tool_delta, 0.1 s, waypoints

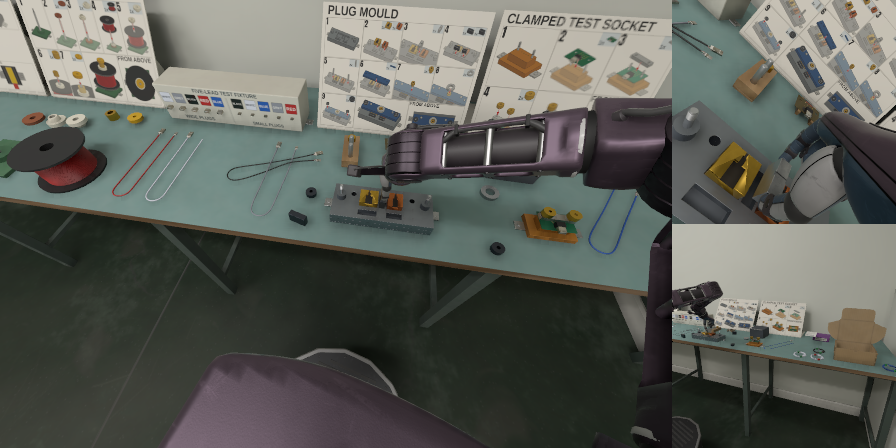R 106 424 372, 0 100 0, 16 0 99, 21, tips 12 16 105, 12 61 105, 5 37 53, -9 35 48, -18 34 43. Base. Camera 499, 0 84 55, 100 0 0

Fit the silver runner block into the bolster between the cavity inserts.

R500500507499500499486t501519496i502482496m500500500r500500500l501499501 B499500500
